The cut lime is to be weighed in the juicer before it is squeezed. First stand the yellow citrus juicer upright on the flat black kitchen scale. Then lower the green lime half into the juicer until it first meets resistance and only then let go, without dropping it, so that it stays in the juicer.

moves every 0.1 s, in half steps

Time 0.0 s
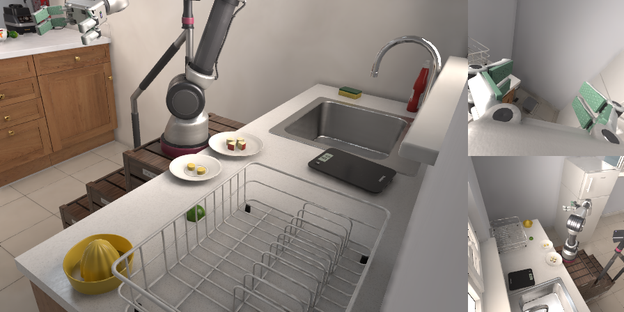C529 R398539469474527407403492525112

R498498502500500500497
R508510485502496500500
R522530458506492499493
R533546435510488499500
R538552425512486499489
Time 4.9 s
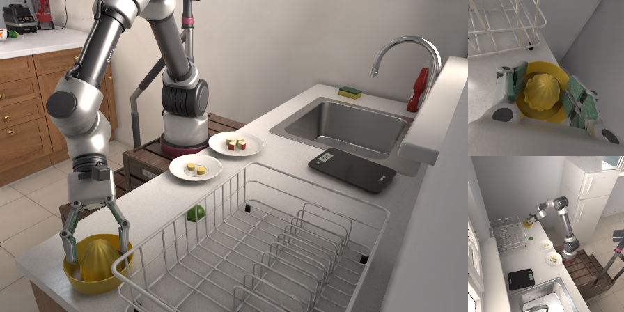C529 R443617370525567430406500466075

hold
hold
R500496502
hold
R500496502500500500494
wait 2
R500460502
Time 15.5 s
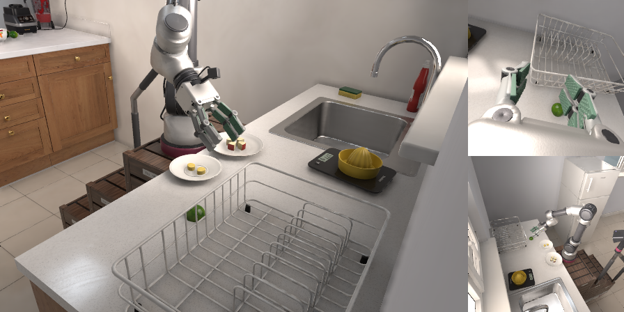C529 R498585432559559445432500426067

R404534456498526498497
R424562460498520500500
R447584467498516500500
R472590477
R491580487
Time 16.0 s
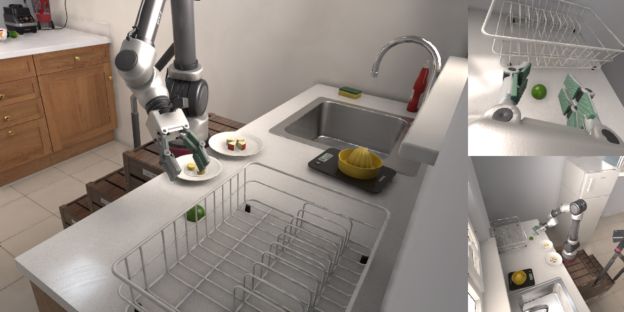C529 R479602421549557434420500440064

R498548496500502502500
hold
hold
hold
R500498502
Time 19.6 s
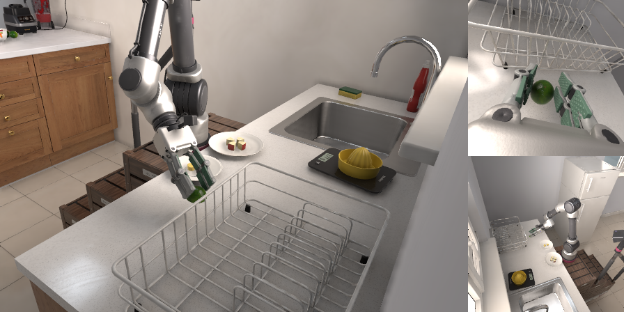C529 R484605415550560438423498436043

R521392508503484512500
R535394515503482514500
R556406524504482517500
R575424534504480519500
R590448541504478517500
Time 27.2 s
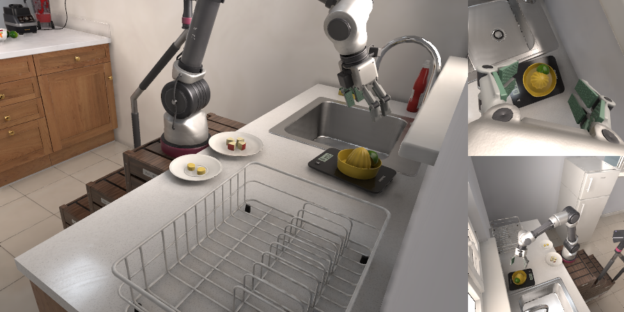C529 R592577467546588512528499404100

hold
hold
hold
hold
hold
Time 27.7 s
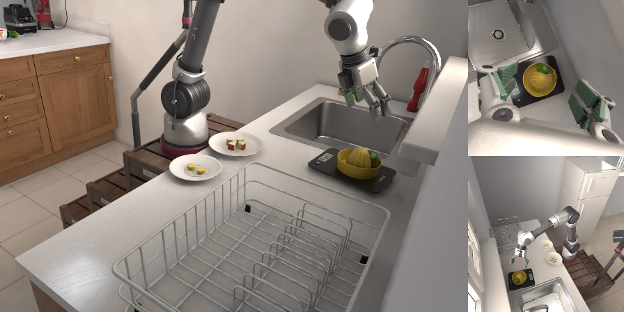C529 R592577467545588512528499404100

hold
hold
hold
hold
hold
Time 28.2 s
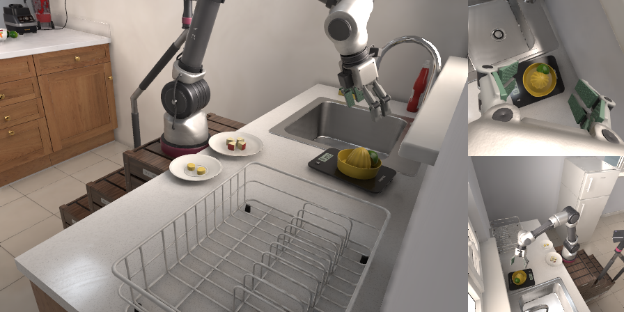C529 R592577467545588512528499404100

done
